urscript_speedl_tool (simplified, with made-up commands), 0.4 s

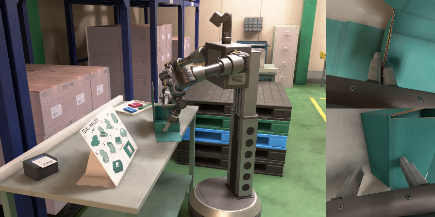R -1 656 2104, -14 75 -65, 22 -62 -76, 71. L 2 713 1835, -49 87 -3, -8 -1 100, 3. Base. Camera 1589, 0 30 95, 100 1 0

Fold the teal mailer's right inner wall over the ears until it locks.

right: speedl(in_tool([0.008, 0.037, 0.080, 0.52, -0.14, -0.11]), a=5)
right: rq_move(121)
left: speedl(in_tool([0.000, 0.000, 0.000, 0.00, 0.00, 0.00]), a=5)
left: rq_move(254)
set_base([0.000, 0.000, 0.000])
